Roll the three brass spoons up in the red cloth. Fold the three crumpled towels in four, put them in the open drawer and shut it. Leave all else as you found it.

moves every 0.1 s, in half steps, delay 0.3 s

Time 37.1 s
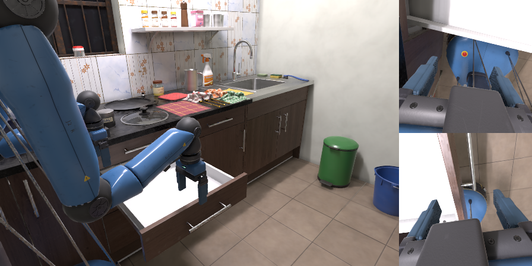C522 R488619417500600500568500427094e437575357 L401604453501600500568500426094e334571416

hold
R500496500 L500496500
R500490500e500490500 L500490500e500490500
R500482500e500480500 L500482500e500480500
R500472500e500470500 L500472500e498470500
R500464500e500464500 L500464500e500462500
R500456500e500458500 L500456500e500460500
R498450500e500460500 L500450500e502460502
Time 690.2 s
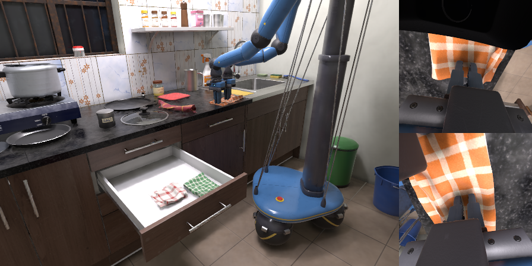C522 R541593636500600495430504571012e618513634 L523592612505600501571496429012e572500561

R507504493498500500508 L506500495500500500507
R507502493 L506502495
R508504495500500498508 L505504494498500500506
R508504495 L505504494
R507504493500500500507 L506504495500500498507
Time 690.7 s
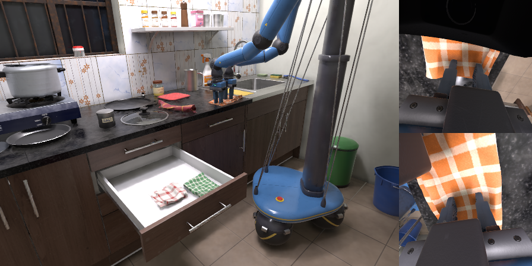C522 R542593634499600495430503571035e619514633 L524592611505600501571497429031e574502559

R507504493 L506504495
R507504493498500498508 L505504494500500500506
R507504493 L507504493
R507504493498500498508 L507504493500500498506
R509504493 L507504493
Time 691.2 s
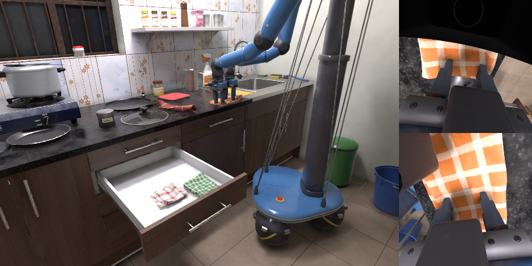C522 R544593632500600495430503571058e621514633 L526593609505600500571497429050e576503558

R507504493500500500507 L507504493500500498506
R509504493 L507504493
R508504495 L505504494
R507502493498500498500 L507504493
R507502493 L507504493
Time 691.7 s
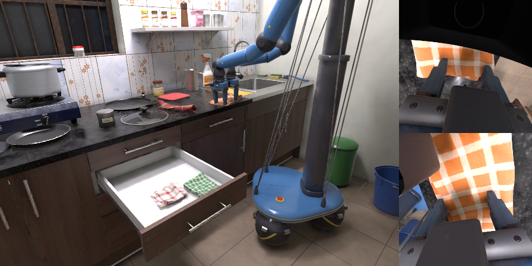C522 R545593630499600495430503571073e623514633 L527592608505600501571497429062e578505556

R506504495 L505504494
hold
hold
hold
R502494502498498498500 L502494498
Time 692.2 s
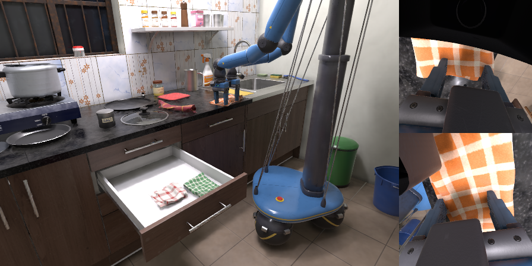C522 R546593630499600495430503571073e624514633 L528592607505600501571497429062e579505555

R502482504498498500500 L502484498500498498500
R500476504498498502500 L500478500
R500476502498496502500 L500476500500498500500
R500476502 L500476500502498500500
R498476504500496502466 L500478502502496500478
R493484511498484502500 L506484503502484498500
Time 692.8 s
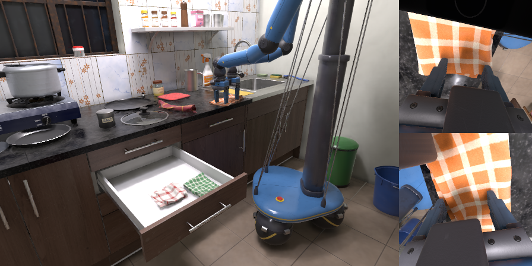C522 R546590630499600494429503570073e626514633 L528590607506600501571497430062e580506554

R487492515496472502500 L512490505502472500500
R483494516498468502500 L515494507504468500500
R483492516498468502500 L517494507504468500500
R485492515496470502500 L516492505504468500500
R485492515496468502500 L514492505504468500500
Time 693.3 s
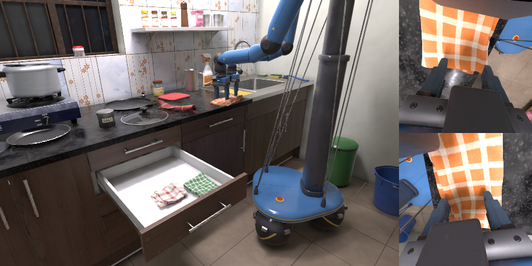C522 R545585632498600492420503560055e625514633 L530584608506600504580498439057e582507551

R485494517498468502500 L515494507502468500500
R485494517498468502500 L515494507502468500500
R483492516496468502500 L514494505504470500500
R483494516496468502500 L514494505504470500500
R485494515498470502500 L514492505504468500500
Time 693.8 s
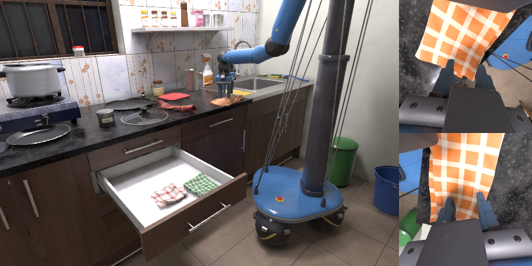C522 R540583637499599488405502530039e619513634 L534582610503600509595499470040e588510548

R485494513498470502500 L515494507504468500500
R489498507498468500500 L515498511504468500500
R490500499498466500500 L513504513502466500500
R492504495498466500500 L513506515502466502500
R491504493498466500500 L513504515502466502500
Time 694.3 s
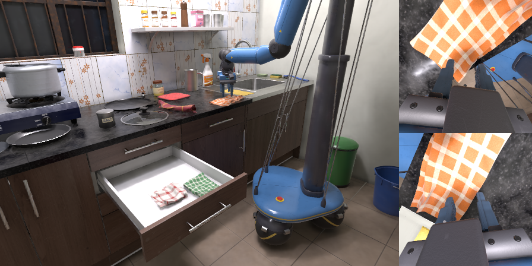C522 R536581641501599485400501502039e614513636 L538581611501599513600500497040e591511545

R493504493498466498500 L513504515502468502500
R494504495498468498500 L513504515502468500500
R492504495498468500500 L513504515502466500500
R491504493498466500500 L512504517502466502500
R492504495498466500500 L513504515502466502500
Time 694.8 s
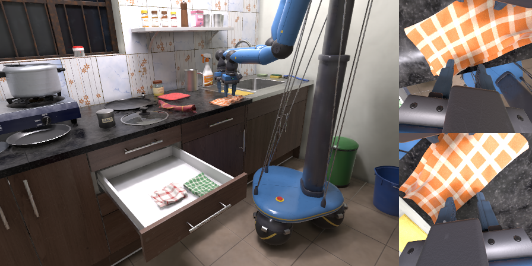C522 R534582640506599484405501470039e608511636 L542582615495599514596501530040e594512545

R492504495498466500500 L513504513502466502500
R492504495498468500500 L513506513502468502500
R494504495498470498500 L511504513502470500500
R496502496498480498500 L509502509502480500500
hold
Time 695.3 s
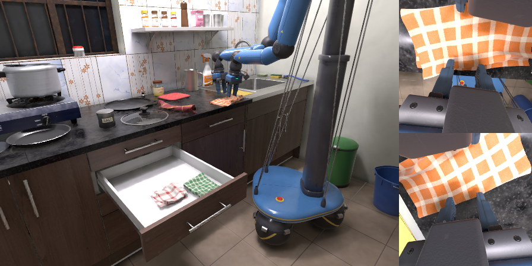C522 R531584638512598486422500438039e601509637 L546584619489598513579501562040e595512546

hold
hold
R502506498500500502497 L496504502500500500497
R504512498 L495510506
R504512498 L493512507
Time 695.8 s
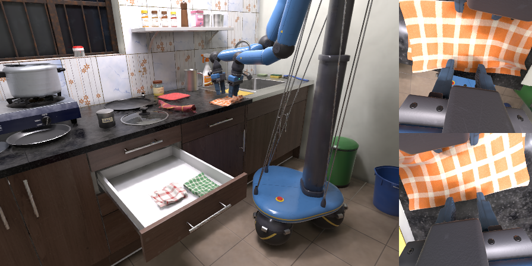C522 R530584638514598486430500429039e599509637 L547584621487598513571500571040e596512546

R502512498 L493512507
R504512496 L495512506502500502500
R504512496 L495512506
R504512496 L495512506
R504512498 L493510507
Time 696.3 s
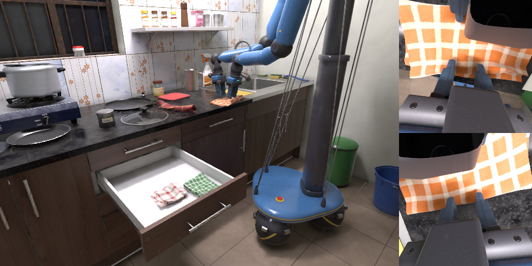C522 R531588637514598486430500429036e600509636 L545587623487598513571500571037e594511549

L496506504
R500502500
L500500500
hold
R500500498
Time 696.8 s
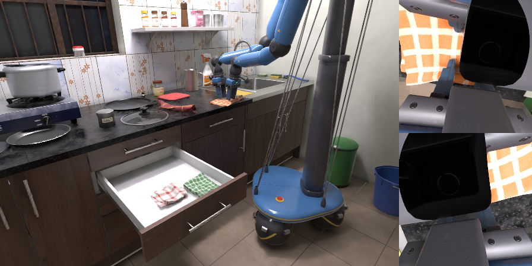C522 R532590636514598486430500429036e600509636 L544590624486598514571500571037e593510551

R502508498 L498506502
R502516498 L496514504
R502514498 L496512504
R500508498 L498506502
R502508498 L500504500
L500506500
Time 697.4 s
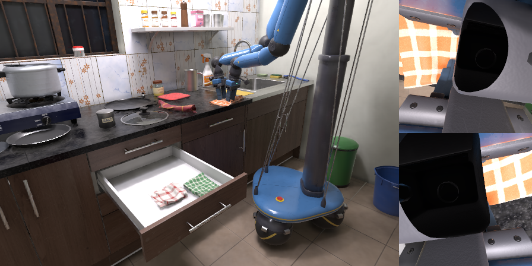C522 R532592636514598486430500429036e599509636 L543592625486598514571500571037e592510552

L500506500
L500506500
L500506500500500500500
R502508500498500498490 L500506500500500500490
hold
hold
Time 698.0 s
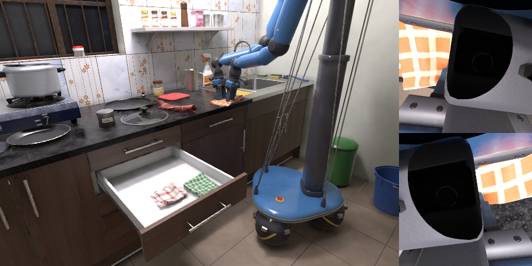C522 R532593636513598487430500429036e599508636 L543592625486598514571500571037e591509553

R502506500
hold
hold
R502508498500500500490 L500506500500500500490
R502508498500500500490 L500504500500500500490
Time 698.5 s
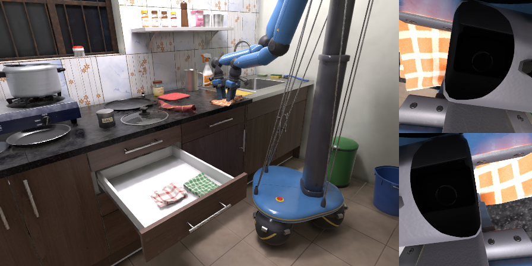C522 R532593636514598486430500429027e598508636 L543592625486598514571500571027e591509553

R502508500498500500500
R502506500 L500506498
R502508500498500500492 L500506498500500500493
hold
L500506500500500500493
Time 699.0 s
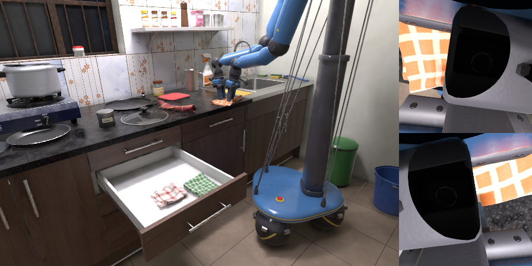C522 R532593636513598486429500429017e599508636 L543592625486598514571500571017e592509553

hold
L500508498500500498497
hold
R502508498500500498495
R502508498500500498495
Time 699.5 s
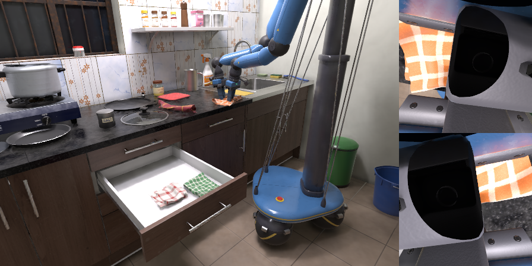C522 R532593636513598486429499429009e599508636 L543592625486598514571500571007e592509553

L500506498
hold
L500508498500500500495
R502506500498500500490
hold
R500508500
R502508500500500498500
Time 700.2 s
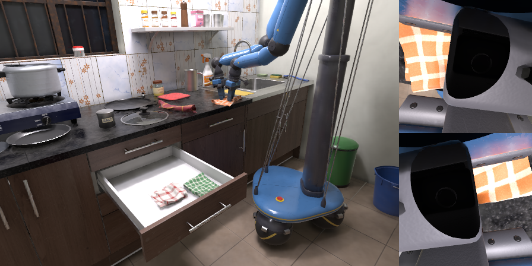C522 R532593636513598486429500429004e599509636 L543592625486598514571500571007e592509553

L500506498498500500500
hold
L500508498
hold
hold
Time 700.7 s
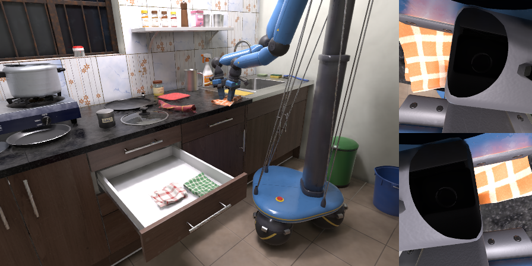C522 R532593636513598486429500429003e599508636 L543592625486598514571500571004e591509553

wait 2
R502506500 L500506498
R502502500 L500502498
R502500500 L500500498
R500496500 L500496498
R500486500 L500486498
R502478500 L500478498
R502476500 L502476498
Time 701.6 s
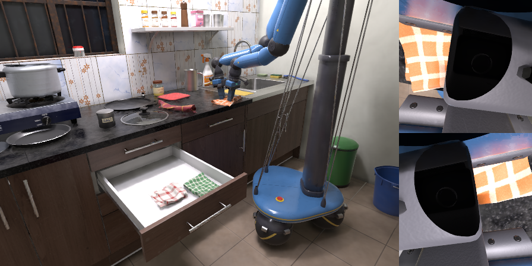C522 R532592636514598486429500429003e599509636 L543592625486598514571500571004e592509553

R500476500 L502476500
R500476500 L500476502
R500478500 L500480500
R500488500 L500488500
hold
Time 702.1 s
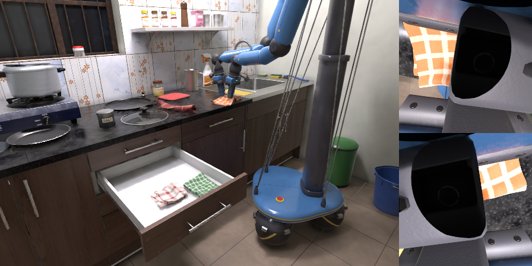C522 R532586636514598486429500429003e601509636 L543586625486598514571500571004e593510551

R500500500
hold
R500496500 L500496500
R500484500498500502500 L500484500498502502500
R500470500496502502500 L500472498
R502464500496504502500 L500464498496502504500
R502464500496504504500 L500464498496502504500
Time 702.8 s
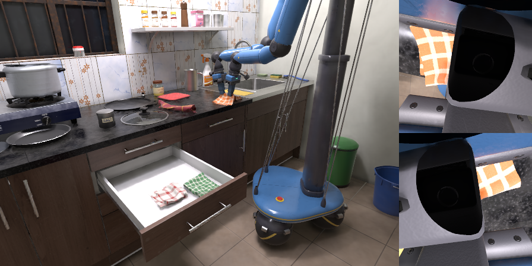C522 R532584636514598486429500429003e602510636 L543584625486598514571500571004e593510550

R500464502496502504500 L498464500496504504500
R500464502496502502500 L498464500496504504500
R500464500496502502500 L500464500496502504500
R500466500496504502500 L498466498496504504500
R498466498493510507500 L492466495495512508500
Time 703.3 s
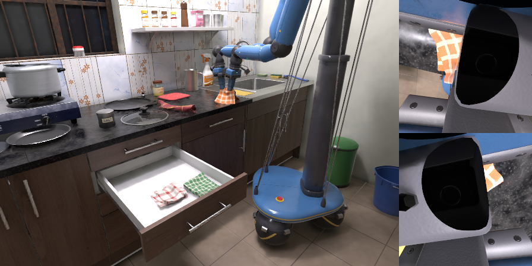C522 R532574636510598482428495431002e606511636 L543574625483598512572505569004e594511549

R494466497491518511500 L485466493493518511500
R494466497491520511500 L483466491493520513500
R492466499491520511500 L483466491491522513500
R492466499491522511500 L483466489491522513500
R490470497491522511500 L479468490493522513500
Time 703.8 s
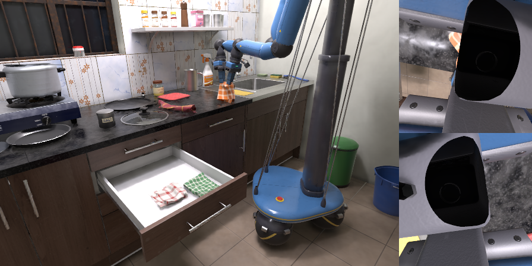C522 R532564636501597475421486440002e610512636 L541564624476597509579514560004e595511549

R479478492493524511500 L469478487495524510500
R471488486497528510500 L458488484495526508500
R467492485499528508500 L452492484497528508500
R467492485499528508500 L450492484499528510500
R465490487499528510500 L452490482499528510500
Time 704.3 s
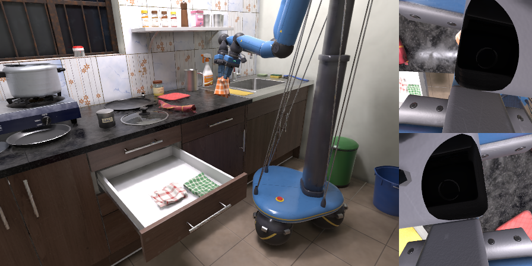C522 R528556635487594470413474458002e613513636 L535556621468594509587526542003e595511548

R467490487499528510500 L452490482497528508500
R469490487499528510500 L452490484497528508500
R469490487499530510500 L452490484497528510500
R467490487497530508500 L452490484499528510500
R469492489497526508500 L456492484499526508500
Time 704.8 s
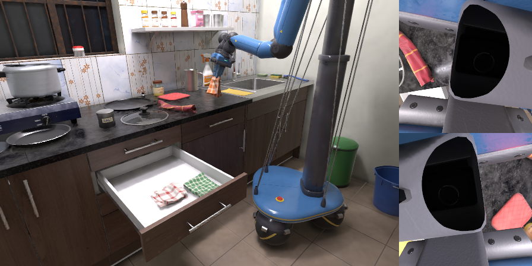C522 R518554630469592475407465485002e614513635 L520554616464592517593534514003e592511545

R481496494499516506500 L473494490498516504500
R494498499 L492498497
hold
hold
hold
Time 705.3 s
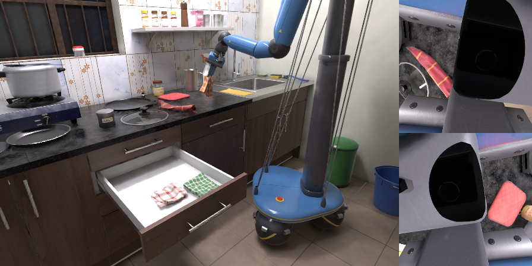C522 R511552628459589481409459506002e614513634 L510552613462589524591540494003e590511544

hold
hold
hold
hold
hold
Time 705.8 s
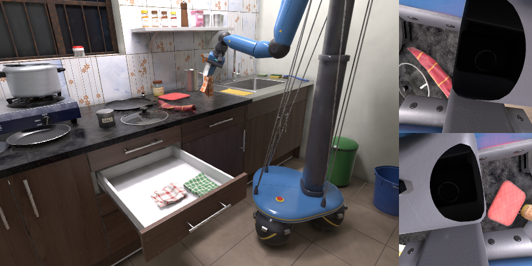C522 R511552628459589481409459506002e614513634 L510552613462589524591541494003e590511544

hold
hold
hold
hold
hold
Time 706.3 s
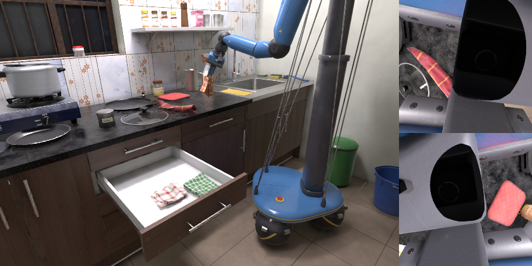C522 R511552628459589481409459506002e614513634 L510552613462589524591540494003e590511544

hold
hold
hold
hold
hold
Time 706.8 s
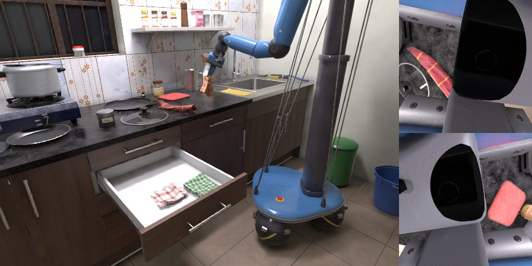C522 R511552628459589481409459506002e614513634 L510552613462589524591540494003e590511544

hold
hold
hold
hold
B502502505
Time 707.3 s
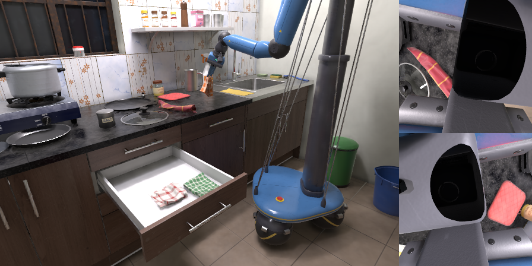C522 R511552628459589481409459506002e614513634 L510552613462589524591540494003e590511544

B507506514
B512511525
L495502494500500500500 B517516535
B521521544
B524525552
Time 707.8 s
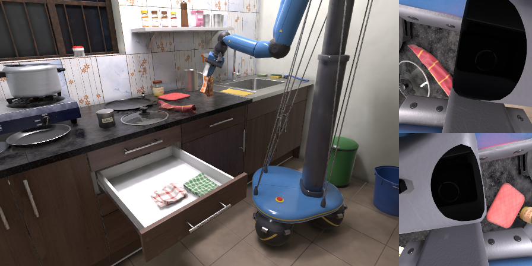C522 R509551625459589480409459504002e611513632 L508551610461589523591541496003e589511542

R498500496502500500500 B527528560
R502498498 B530530566
L502498498 B531532569
B532534572
B533535574
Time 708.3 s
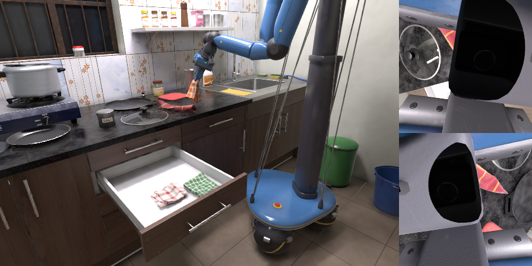C522 R487552590463589473410459487002e587513617 L489552575458589515590541513003e582511524

B533535573
B532534571
B530532568
B528528562
B525525555
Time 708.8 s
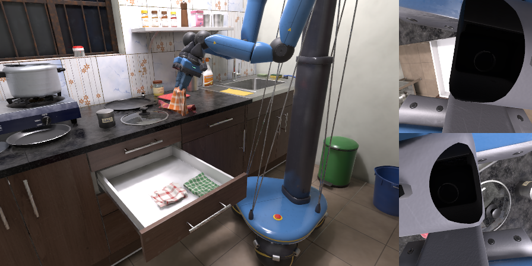C522 R469552532472589464417459463002e557513585 L475552518455589503584541537003e578511494

B521522547
B517518538
B514512529
B509508519
B504503508
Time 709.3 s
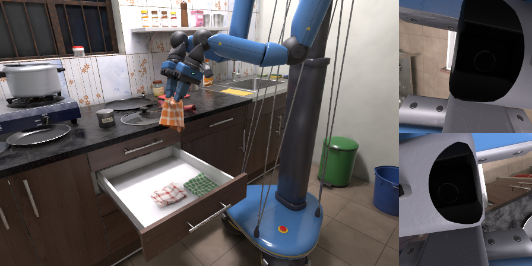C522 R466552478481589459428459444002e539513549 L476552466456589492572541556003e582511467

hold
hold
hold
hold
hold
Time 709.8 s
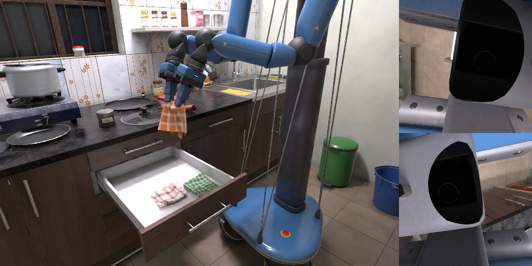C522 R467552467483589458431459440002e537513544 L477552456456589490569541560003e582511463

hold
hold
hold
hold
hold
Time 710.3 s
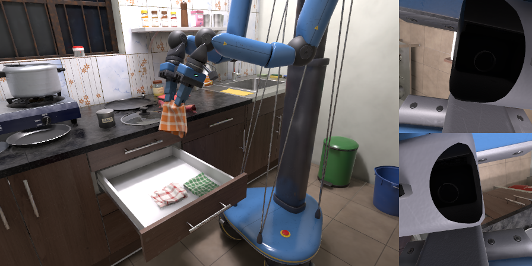C522 R467552468483589458431459440002e537513544 L477552456456589490569541560003e582511464

hold
hold
R495498494 L495498494
R475490472496500504500 L475490472494500505500
R453482448493500509500 L453482448491500509500
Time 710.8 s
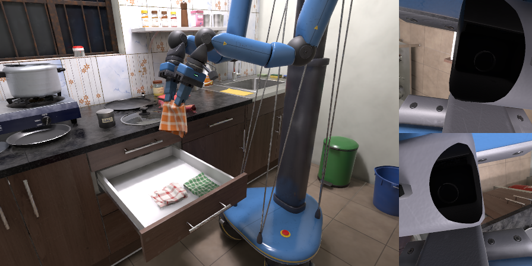C522 R467552468483589458431459440002e537513544 L477552457456589490569541559003e582511464

R440478437491500511500 L442478437491498509500
R440478433491500511500 L440478433491498509500
R440478435491500511500 L440478433491500511500
R442476437489500511500 L442476435489500511500
R444476437489500511500 L444476437489500511500
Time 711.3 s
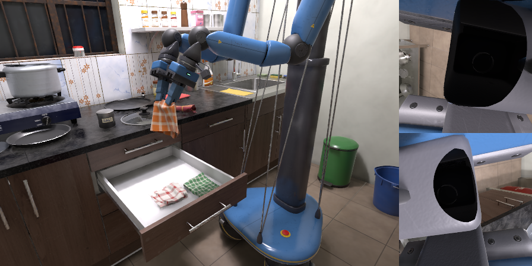C522 R459548458479586454433453442002e530510538 L469548447452586485567547557003e576509462

R444476437491500511500 L444476437489500511500
R442476435491500511500 L442476435489498511500
R442476435489500511500 L442476435491498511500
R442476435489502511500 L442476435491500511500
R442476435491502511500 L442476435489500511500
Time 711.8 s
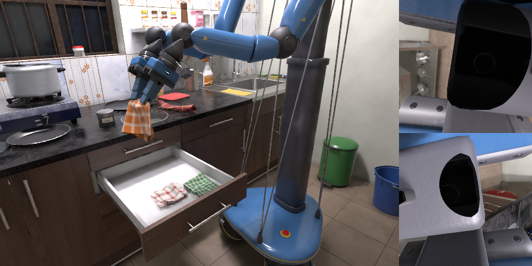C522 R442543440471579447439442447002e518503526 L452542429444580477562558552003e563503456

R442474437491500511500 L442476437489500511500
R444476439491500511500 L444476439491500511500
R451480446491500509500 L453478446491498509500
R460482455493500509500 L462482455493498507500
R465484463495500506500 L467486463495500506500
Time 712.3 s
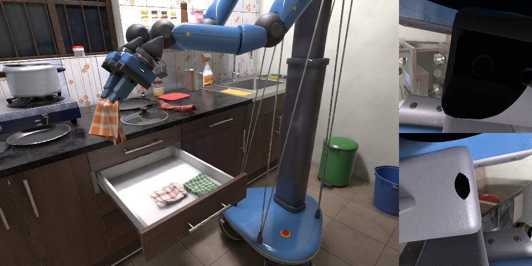C522 R426536422464571440445432453002e505490513 L435536410437571470555569547003e550493449

R478488476496500504500 L478490476496500504500
L493494493
L502496500498500500500
L502498502
hold
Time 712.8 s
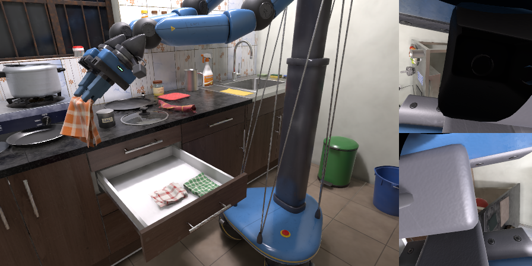C522 R415532410459565436449425457002e494471501 L425532398433565466551575543003e540481443

hold
hold
hold
hold
R500502500e500504500 L502502502
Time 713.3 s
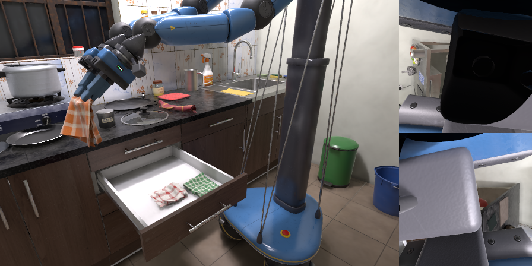C522 R415532410459565436449425457002e494471501 L425532399433565465551575542003e540481443

R500508500e500510500 L502508502
R500516500e502520502 L500516500e500516500
R500524500e502526502 L500522498e500522498
R500530500e502534502 L500530500e500530500
R500536500e502540502 L500536500e500538500
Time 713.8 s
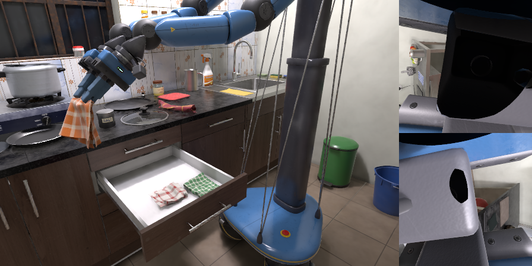C522 R415533410459565436449425457002e494472501 L425533399433565465551575542003e540483443

R500542500e500542500 L500540500e500542500
R500546500e498538498 L500546500e500542500
R500550500e496532496 L500552500e498540498
R500550500e496530496 L502550500e500540498
R500544500e498538498 L502542500e502542500
